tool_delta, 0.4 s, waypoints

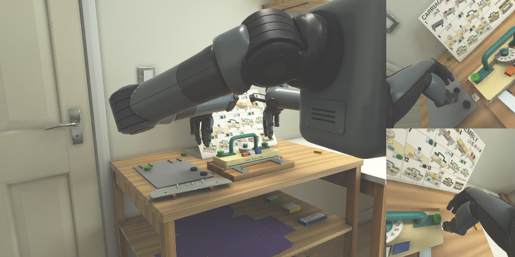R 291 246 1159, 1 100 0, 12 0 99, 31, tips 17 23 124, 26 70 125, 6 71 125, -13 40 66. L 30 236 1026, 0 100 0, 32 0 -95, 31, tips 17 -23 123, 26 -71 125, 6 -71 125, -13 -40 66. Base. Camera 356, -1 18 98, 100 4 0

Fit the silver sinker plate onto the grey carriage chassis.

R530491500500500495499t500500500i500499500m500500500r500500499 L471507501500500495501t500500500i500500499m500500500r500500500 B500500483
